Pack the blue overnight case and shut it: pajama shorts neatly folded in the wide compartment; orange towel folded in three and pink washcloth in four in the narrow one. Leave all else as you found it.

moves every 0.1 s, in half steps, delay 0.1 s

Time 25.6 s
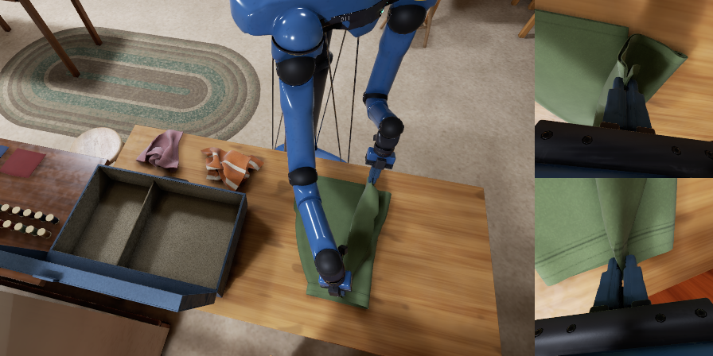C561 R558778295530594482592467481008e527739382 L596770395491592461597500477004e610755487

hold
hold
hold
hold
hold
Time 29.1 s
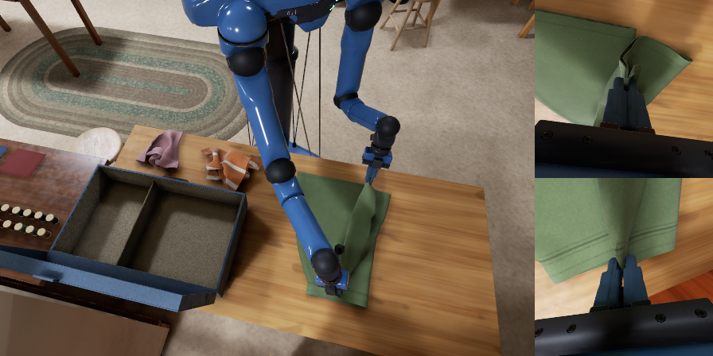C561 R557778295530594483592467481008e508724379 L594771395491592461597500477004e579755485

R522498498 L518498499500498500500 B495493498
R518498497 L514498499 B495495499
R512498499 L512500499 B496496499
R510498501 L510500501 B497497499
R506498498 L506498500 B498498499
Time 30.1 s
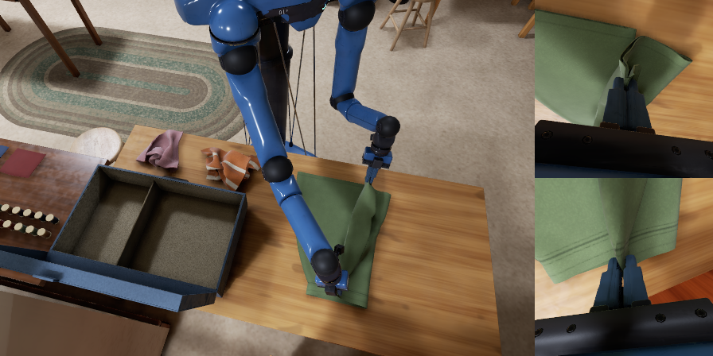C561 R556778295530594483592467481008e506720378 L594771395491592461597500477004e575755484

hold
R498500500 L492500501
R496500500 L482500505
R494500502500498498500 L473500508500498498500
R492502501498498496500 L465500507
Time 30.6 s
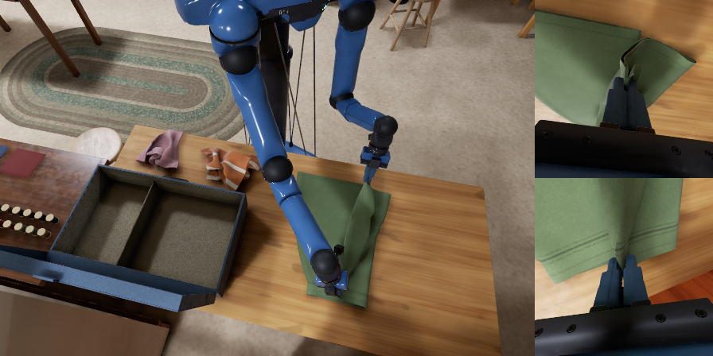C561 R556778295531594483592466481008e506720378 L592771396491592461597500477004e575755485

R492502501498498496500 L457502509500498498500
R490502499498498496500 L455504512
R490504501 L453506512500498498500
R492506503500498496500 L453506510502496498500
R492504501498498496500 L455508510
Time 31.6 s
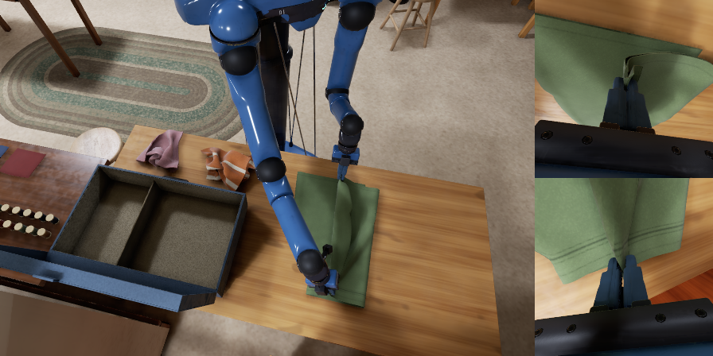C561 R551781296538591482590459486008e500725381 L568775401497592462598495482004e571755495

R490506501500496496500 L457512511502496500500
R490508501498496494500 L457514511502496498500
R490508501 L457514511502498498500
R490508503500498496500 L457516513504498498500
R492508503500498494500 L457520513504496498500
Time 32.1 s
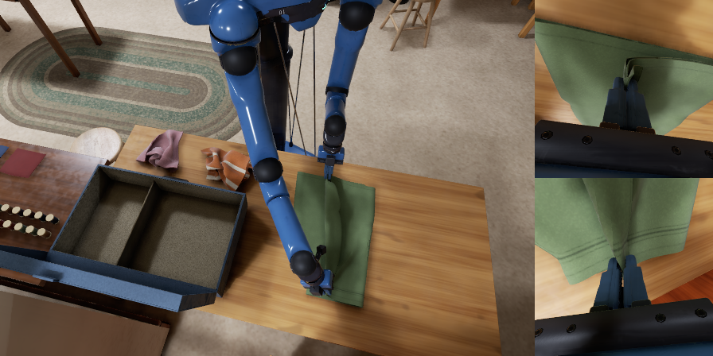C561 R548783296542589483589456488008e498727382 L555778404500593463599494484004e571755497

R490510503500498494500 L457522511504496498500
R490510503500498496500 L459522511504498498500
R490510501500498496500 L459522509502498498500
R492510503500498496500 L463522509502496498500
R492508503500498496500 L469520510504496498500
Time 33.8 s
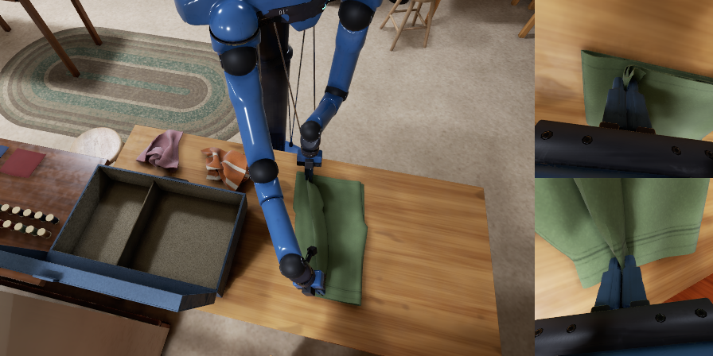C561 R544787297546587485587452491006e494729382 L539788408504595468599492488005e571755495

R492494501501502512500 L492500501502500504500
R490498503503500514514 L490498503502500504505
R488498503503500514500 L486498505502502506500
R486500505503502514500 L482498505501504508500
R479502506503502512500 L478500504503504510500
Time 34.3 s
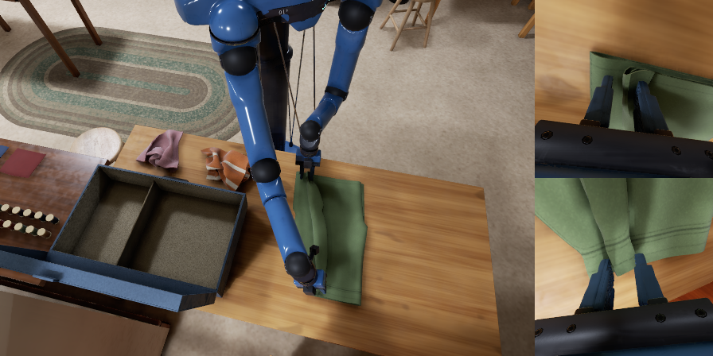C561 R542786298536592486592463489028e496728382 L536788408500595470599496488029e570755495

R471502508503500512500 L473500506505504512500
R465502509503500514500 L469500508503504512500
R465502509505502514500 L467500507503504512500
R467502509505502514500 L469500508505506512500
R469502508503502514500 L471498506505506512500
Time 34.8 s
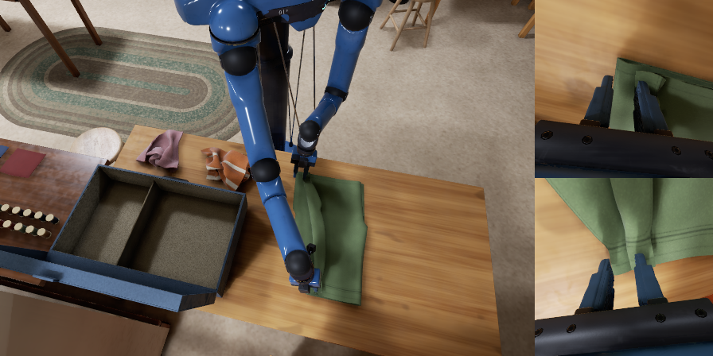C561 R534787300523597489596475487028e496729383 L529788410489596473598507484029e570755494

R473502508503500514500 L475498506503504512500
R477498508503500512500 L480498504501504510500
R483494507499502510500 L486494503499504510500
R487490507497502510500 L488490503495502510500
R489482507497500510500 L490484503495502508500
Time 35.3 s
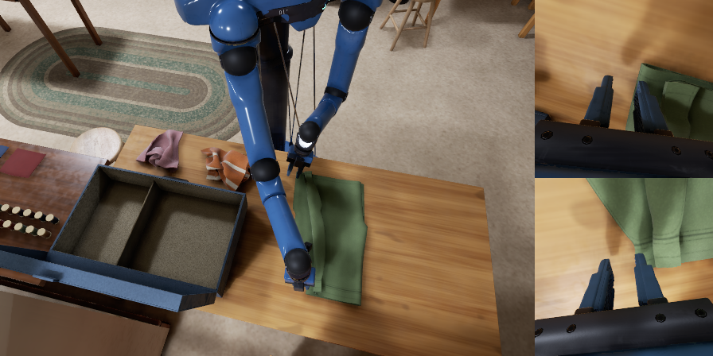C561 R527787301512599490598487485028e496730384 L523787411478594475596518480029e570755494

R490476505497500510500 L492478503495502508500
R490472505497502510500 L492472501493502507500
R492468505497502510500 L492470501494502505500
R496468506499500508500 L494470502496502506500
R498472504499500508500 L496474502496502506500
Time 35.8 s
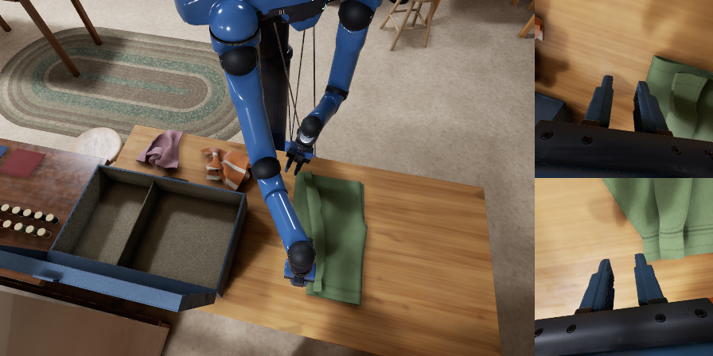C561 R524780303503599487599495485028e497731386 L520781412471591471595523477029e571755496

R498478504 L498480502498502504500
R498484502498500504500 L500486500
L500492500500500502500
hold
L500500500
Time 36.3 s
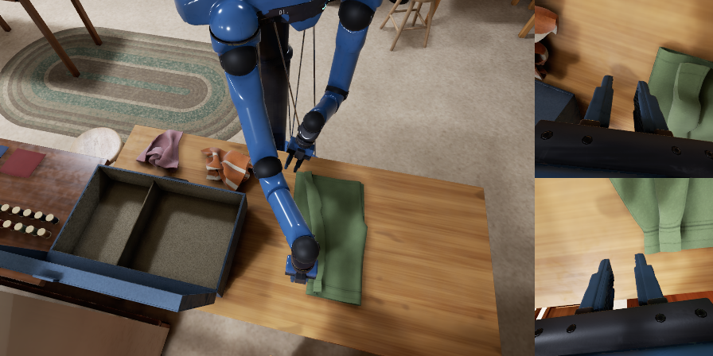C561 R524775304498599485599500485028e498731386 L520776412467589469594526476029e571755496

hold
R502498504500500500503 L504500498498500498503
R505498508 L516498495
R511498515500500502510 L529494492500500496506
R516496521500498504500 L543492487501500492500
R522496526500498504519 L556492482499498490505
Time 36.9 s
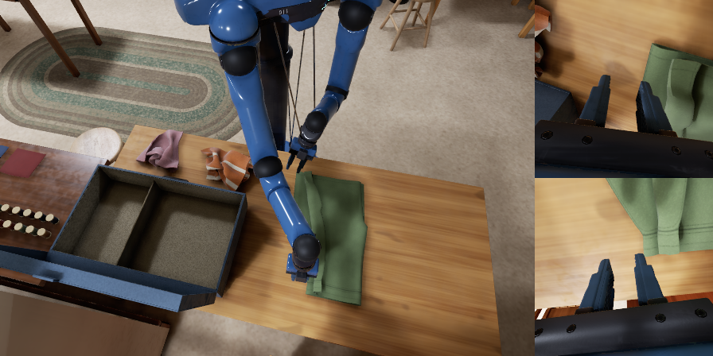C561 R525775305498599485599500485028e498732387 L523776411469590469594524475035e571755496

R524496530500498504500 L566492481499498488500
R525496536500498504509 L570490480499498486505
R525496538500498504500 L572490478497498486500
R523498538500496504509 L574492478497498486506
R521498538500496506500 L574494476499498486500
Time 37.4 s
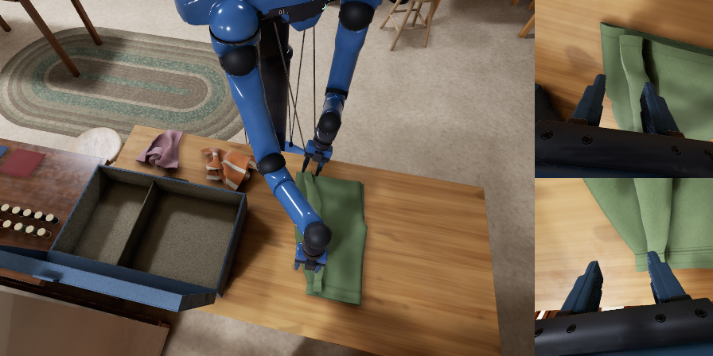C561 R531774314494599485599504487056e501736393 L541774406479592467596513476045e570755494

R521498538500498506509 L572494476499498486505
R521498538500498504500 L572496476499498486500
R521500542502498504504 L572496476499500488500
R519502542502498504500 L570498476499500492500
R519504542500496504504 L570500478
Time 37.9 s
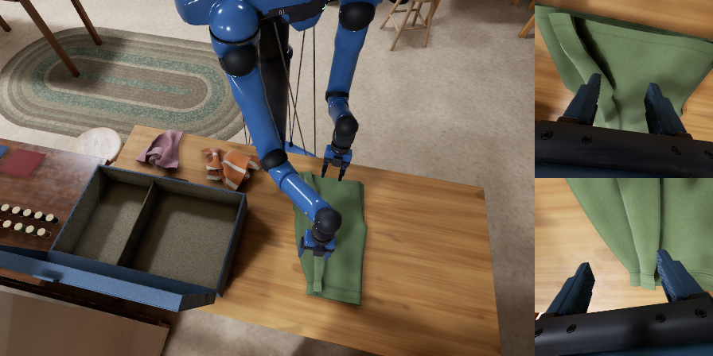C561 R537774325490598484599508489078e503739400 L561772399491594467597502477056e571755489

R519510544500496504500 L570500478
R519512544500498504503 L568498475
R517516543502498506500 L568498475
R516520545502496506504 L568498475
R516524547 L568500475
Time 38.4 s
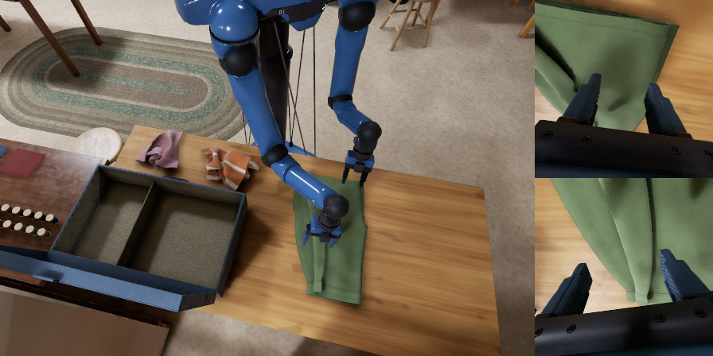C561 R542776337486598484599513492085e504743407 L580772393492594466597500477056e573754482

R514522545500498504503 L566500475
R513522541502498504500 L560498477
R509520535502498502500 L550498482
R506516527500498502500 L537500485
R505510518 L525500490
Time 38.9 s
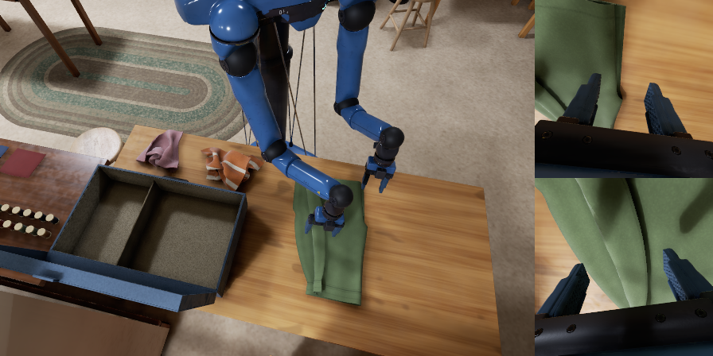C561 R546783348483597484599516495092e503746415 L597772387492594466597500477056e578753474

L510498497
hold
hold
L500500500
R500502500
R498504500
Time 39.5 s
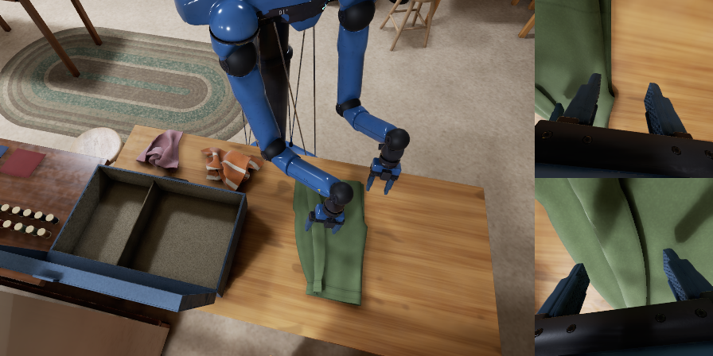C561 R546784351483597483598517495092e503747416 L601772385492594466597500477056e580752472

R494508502
R492512501
R490514501
R486514501
R480512500
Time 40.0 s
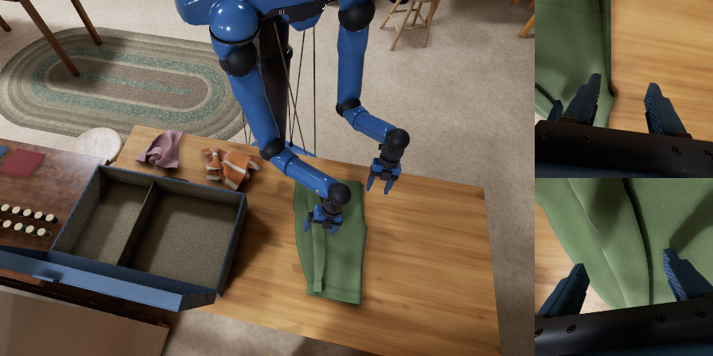C561 R545787351483597483598517495092e501748417 L601772385492594466597500477056e580752472

R478506500
R476500500
R474500502
R474500502
R476500500
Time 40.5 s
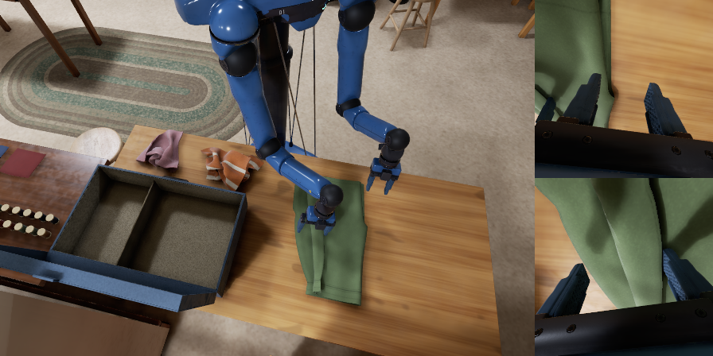C561 R538788351483597483598517495092e498749419 L601772385492594466597500477056e580752472

R474500500
R474500502
R476500502
R478498500
R480500500
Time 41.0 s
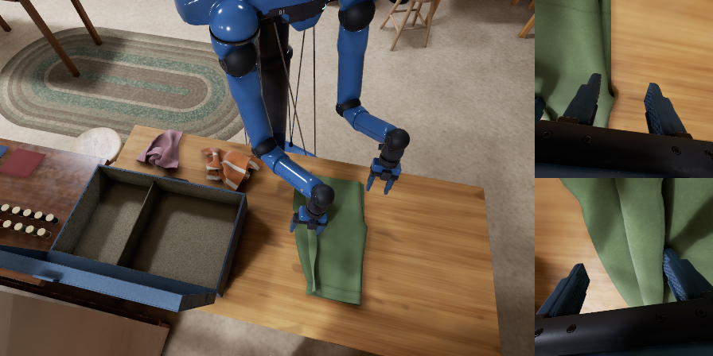C561 R532788351483597483599517495092e494751422 L601772385492594466597500477056e580752472

R486500501
R492500499
R496500500
hold
hold
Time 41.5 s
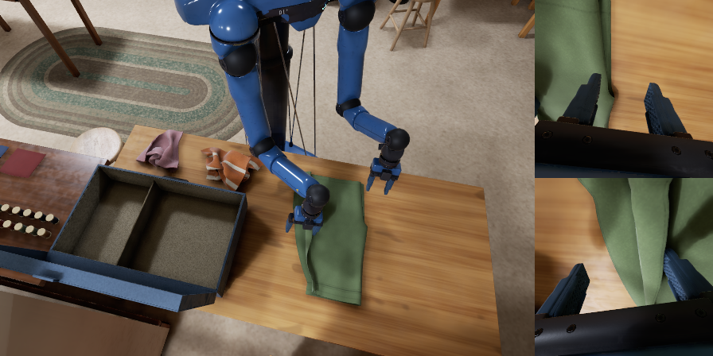C561 R528788351483597483598517495092e492751423 L601772385492594466597500477056e580752472

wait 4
R496498500
R490498501
R486500501
R484500501
R480498500500500502500
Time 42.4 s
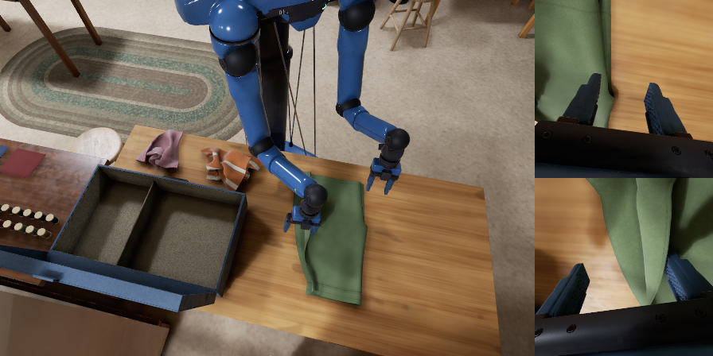C561 R526788351483597483598517495092e491752423 L601772385492594466597500477056e580752472

R478498502
R476498502
R476498500
R476498500
R476498502
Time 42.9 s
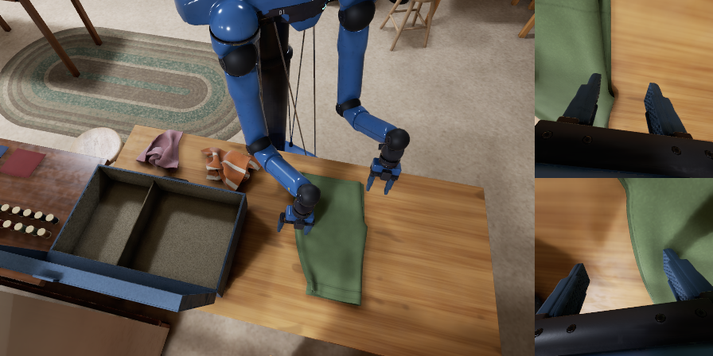C561 R520788351482597483598517495092e489753425 L601772385492594466597500477056e580752472

R476498502
R478498500
R478500500
R476498500
R476498500
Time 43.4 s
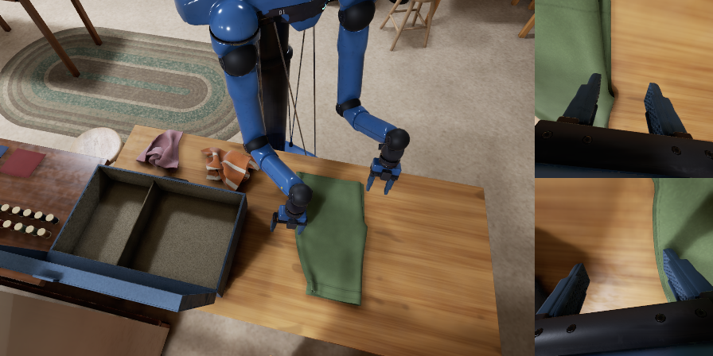C561 R513788351482597483598518495092e486753427 L601772385492594466597500477056e580752472

R476498502
R478500502
R482500501
R486498499
R490498499
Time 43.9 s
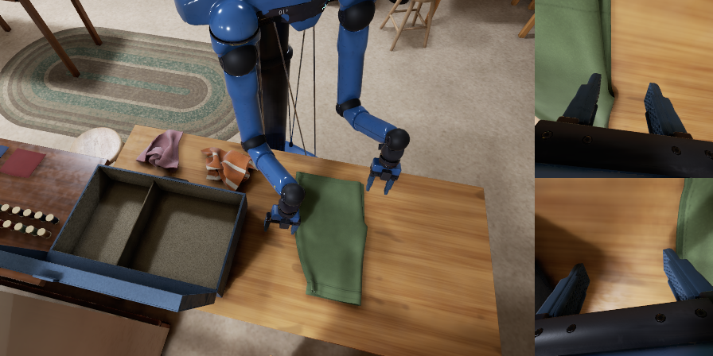C561 R507787351482597483598517495092e484754429 L601772385492594466597500477056e580752472

hold
hold
hold
R500496500 L500496500
R500486500e500488500 L500486500e500488500
R500474500e500472502 L500474500e500472502
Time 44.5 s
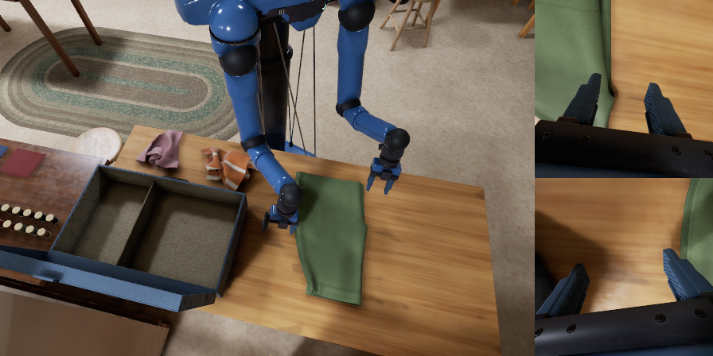C561 R507787351482597483598518495092e483754429 L601772385492594466597500477056e580752472

R500460500e500460502 L500460500e500460500
R500452502e500458500 L500452502e500458498
R500448502e500458498 L500448500e500458496
R500454500e500458498 L500454500e500458498
R500456500e500458500 L500456500e500458500
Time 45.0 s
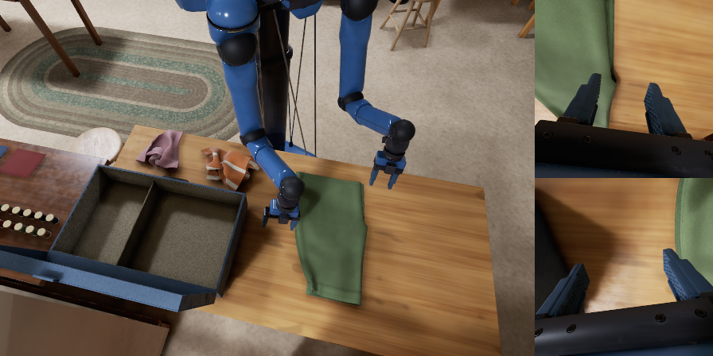C561 R507774351482597483598518495092e484744429 L601759385492594466597500478056e580742472

R500458500e500458500 L500458500e500458500
R500460500e500458500 L500460500e500458500
R500458500e500458500 L500458500e500458500
R500458500e500458500 L500458502e500458500
R500458500e500458500 L500458500e500458502
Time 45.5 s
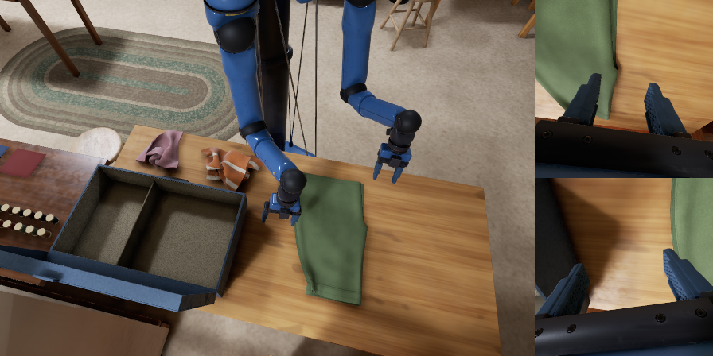C561 R507763351482597483598518495092e484733429 L601748385492594466597500477056e580730472

R500460500e500458502 L500460500e500458502
R500462500e500458502 L500462500e500458502
R500470502e498460504 L500470502e498460506
R500482502e498474504 L500482500e498474504
hold
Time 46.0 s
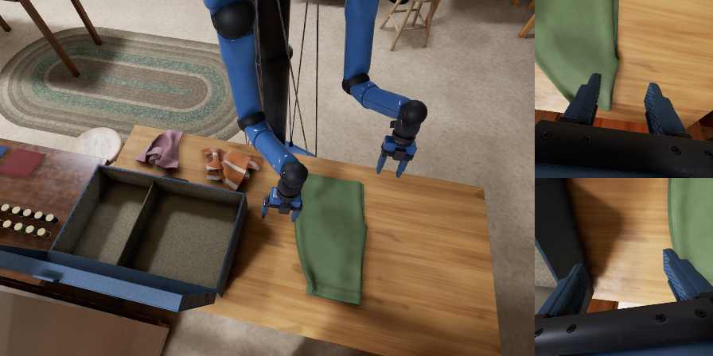C561 R507753351482597483598518495092e483721429 L601738385492594466597500477056e580719472

R500498500 L500498500
hold
hold
hold
R504498502500502500500 L500500502500494500500
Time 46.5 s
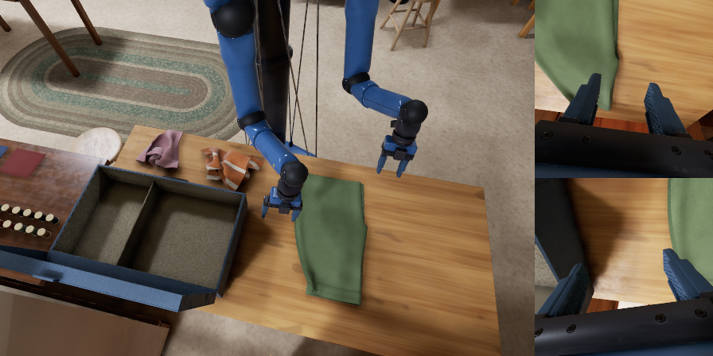C561 R507753351482597483598518495092e483720430 L601738385492594466597500477056e580718472

R510500503500504498500 L500504502500488502500
R514502505500508496500 L502506502502482504500
R518504505500510496500 L504508502502476504500
R523504508500512496500 L504510502502472506500
R525504508498514494496 L502512504502468506500
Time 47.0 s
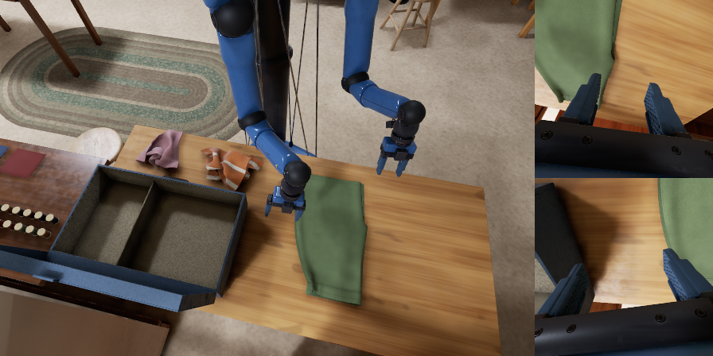C561 R510754352483597485598515489092e484720429 L601740386495594466600503494056e579718473

R527504508498516494500 L504512504502466506500
R527504510500516494494 L504512504502466506503
R527504508500516494500 L504512504501466508500
R527506508500514494500 L502512504501466508500
R525506508498514494500 L504512504502466506500
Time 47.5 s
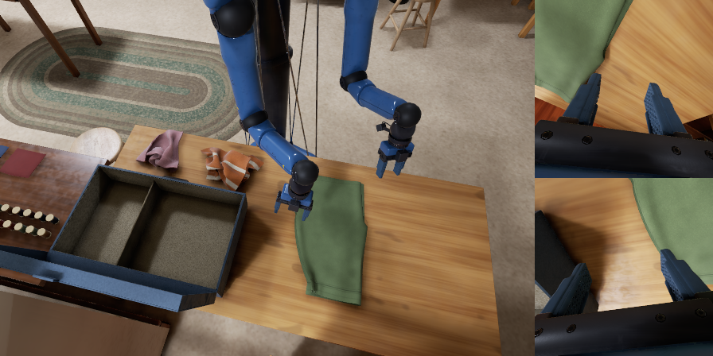C561 R518755355486598487596510474086e486719428 L602743387499594467596510526056e578719476

R527504508498516494496 L504512504504468506500
R527504508500516494500 L504512504504468506500
R527504508500514494500 L504512504502466506500
R527504508500514494500 L504514504502466506500
R527504508498516494496 L504512504501466508500
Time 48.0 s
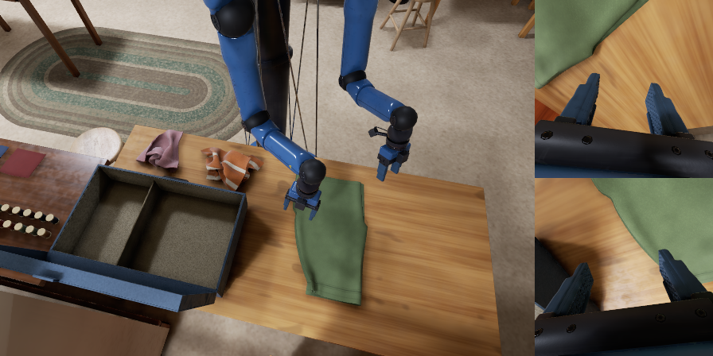C561 R525757357490599488592505461082e487719428 L603747388504595469582514555059e577719477

R525504508498516494500 L504512504501466508500
R525506510500514494500 L504512504502468506500
R527506508500514494500 L502512504502468506500
R527504508500516494496 L502512504502466506500
R527504508498516494500 L504512504502466506500
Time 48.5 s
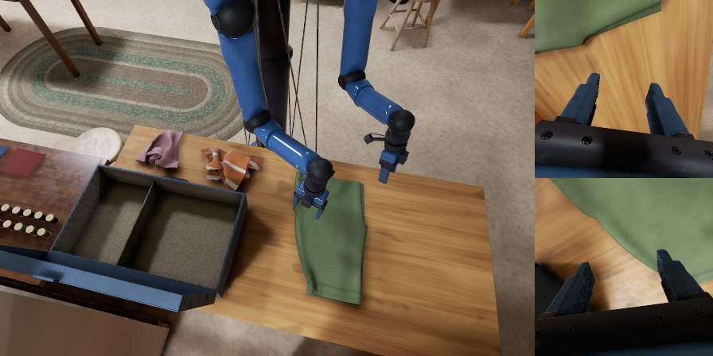C561 R533758360493599489585500447074e489719427 L604751389507596472559518578059e577719477

R527504508498514494500 L504512504502466506500
R527504508500514494500 L502512506503466508500
R527504508500516494496 L502512506503468508500
R526504506498516494500 L504512504502468506500
R527504508498514494500 L504512504502466506500
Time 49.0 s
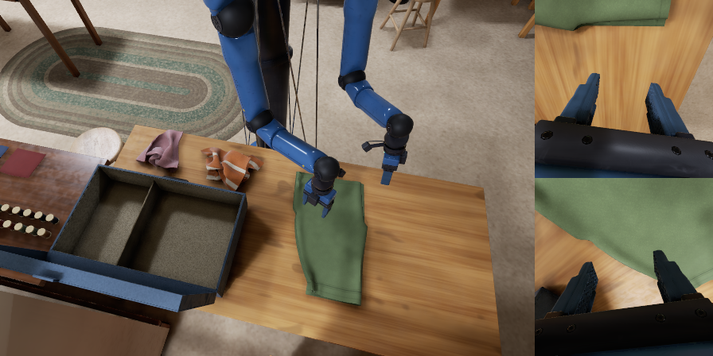C561 R540760362497599489576495435070e491719427 L605754390508597477530519593059e577719477

R527504508500514494500 L502514504502466506500
R525504508500514494497 L502512504502466506500
R527506508500516494500 L504512504502468506500
R527506508498516494500 L504512504501468508500
R527504508498514494500 L502512506501466508500
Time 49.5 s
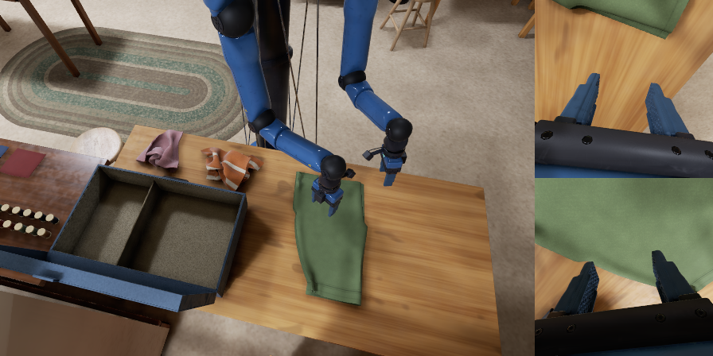C561 R548761364501599489565491425067e493718427 L606758391509598481498519598059e577719477

R527504508500514494496 L502512506502466506503
R527504508500516494500 L502514506504466506500
R526504506498516494500 L502512504504468506500
R524504506498512494500 L502510504502470506500
R522502506500510494500 L502510504500474506500
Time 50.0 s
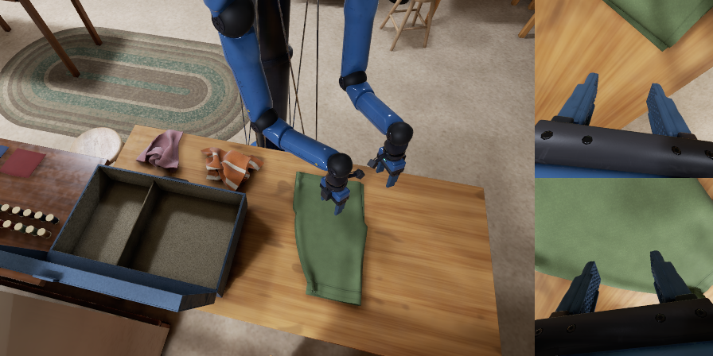C561 R555763366504599488554488416063e495718427 L606761393508599486466516593062e577719475

R516502505500510496500 L500508502500480504500
R512502503500508498497 L500504502502486502500
hold
L500500500500498500500
hold
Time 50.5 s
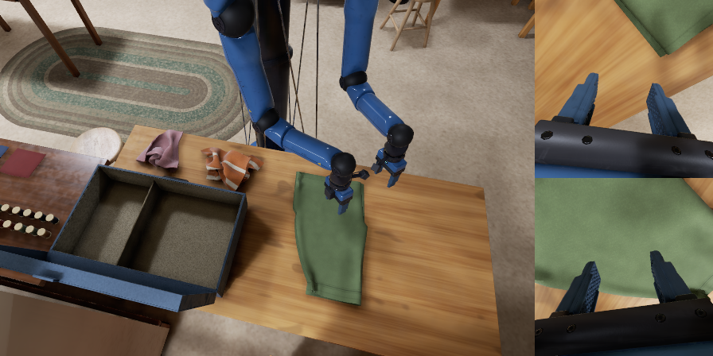C561 R559763367506599488548487413063e496717426 L607763393507599488453514587062e578719475

hold
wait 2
B501502497
B502506489
B505513477
B508521465
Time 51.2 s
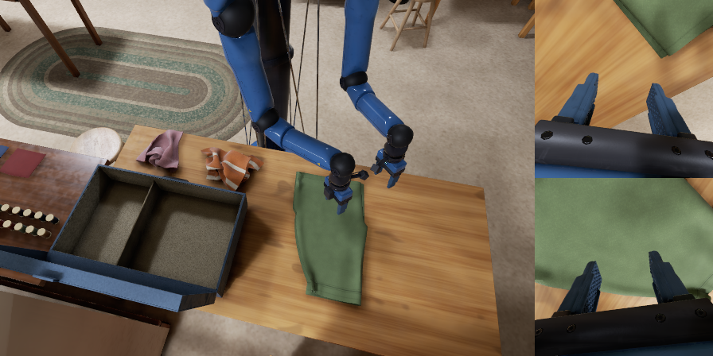C561 R558763366506599488547487413060e496717427 L606763392507599488454514588062e579719474

B510527455
B512532446
B515537437
B517541430
R500500500 B518542426
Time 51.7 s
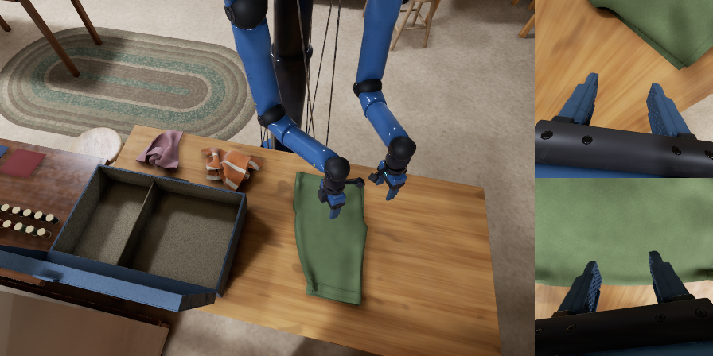C561 R551763362504599487530486406060e502717433 L604763378505599486471514594062e592719464

B519543424
B519544424
B518543426
B517540429
B515537435
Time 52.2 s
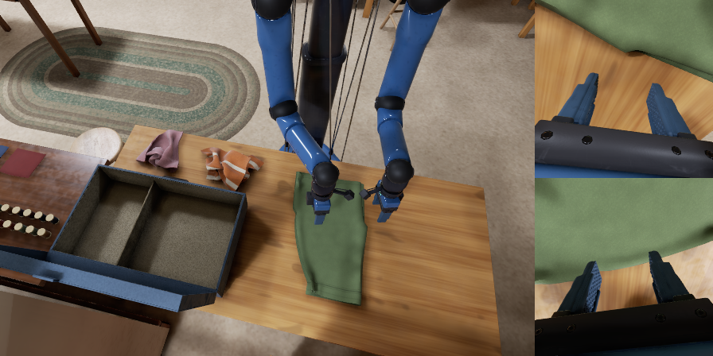C561 R540763357500599487502487401060e513717439 L595763358501599486499514599062e608719444

B513533442
B511528451
B509522462
B506516473
B503509485
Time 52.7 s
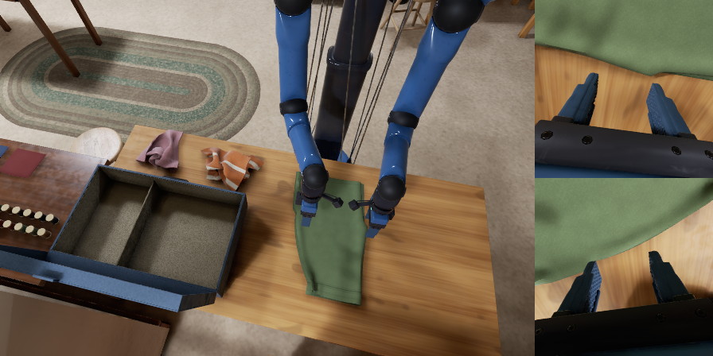C561 R531763355497599487482487403060e521717441 L585763345498599486519514597062e615719427

hold
hold
hold
hold
hold
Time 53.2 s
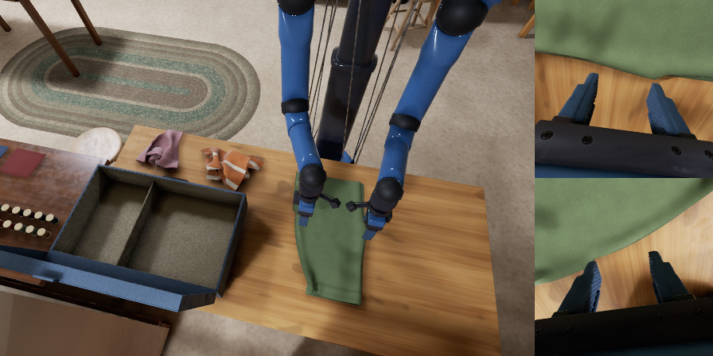C561 R530763356497599487479487403060e522717442 L583763344497599486521514597062e616719424

hold
R500510500502500500500 L500510500502500500500
R500520500 L498520500
R498530500504500498500 L498530500504500498500
R500538500506502498500 L498538498506502498500
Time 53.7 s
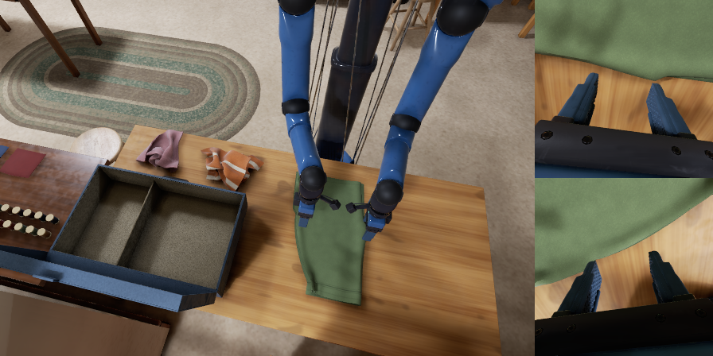C561 R530765356497599488479488403060e522717441 L584765344497599487521513597062e616719424

R500546498506502498500 L498546496508502499500
R500552498506502498500 L498552496508500499500
R500554500508502497500 L500554498508500499500
R500552500508502497500 L498554498508502499500
R498546498506500498500 L498548498506502498500
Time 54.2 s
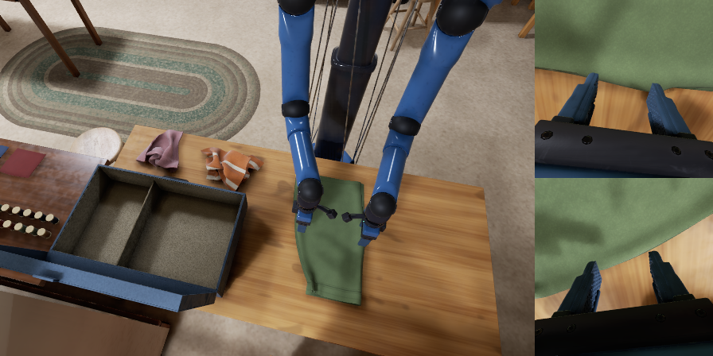C561 R530779355499600495477495403060e522716438 L583778343499600495522506597062e614717420

R498542500504500498500 L498540498506500498500
R500532500504500498500 L500532498
R500522500 L500524498502500500500
R500512500 L500512500502502500497
R500504500500502500500
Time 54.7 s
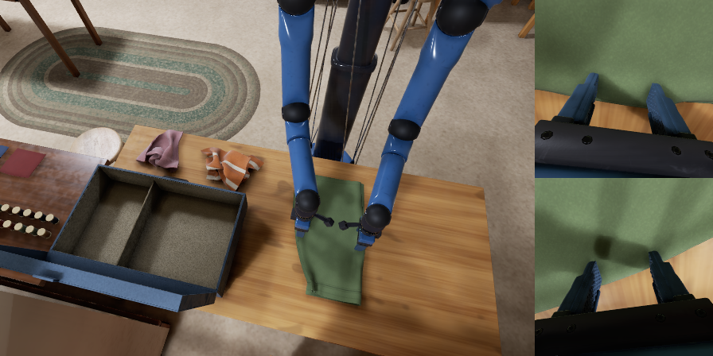C561 R530789355500600500477500403060e522714433 L583789342500600500523500597062e612716415

R500498500 L500498502500500500500
R500498502500500500500 L500498502500500500509
L500500500
hold
L500500500
